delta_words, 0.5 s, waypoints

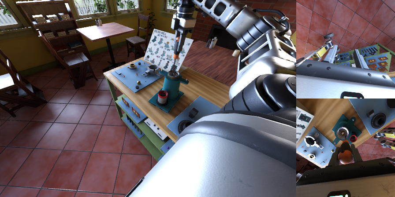R 145 211 540, -1 100 0, 25 0 -97, 33. L -392 338 -3, 0 100 -1, -21 1 98, 52. Base. Head -42 47. Camera 1342, 0 73 68, 100 0 0

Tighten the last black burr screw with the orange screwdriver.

R near 1 cw 68 close 12 L right 0 B500500500
